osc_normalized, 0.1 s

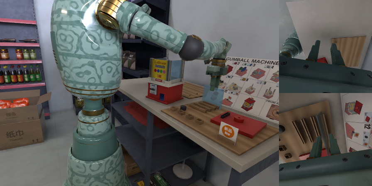R 563 -336 930, 0 0 -100, 100 6 0, 20. L 507 339 1186, 0 0 -100, 95 -30 0, 30. Base. Camera -174 -877 1143, 45 84 -29, 88 -47 3

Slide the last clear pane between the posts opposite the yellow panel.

[-0.003, 0.002, -0.034, 0.000, 0.000, 0.000, 0.63, 0.000, 0.000, 0.000, 0.000, 0.000, 0.000, 0.46, 0.000, 0.000, 0.000]
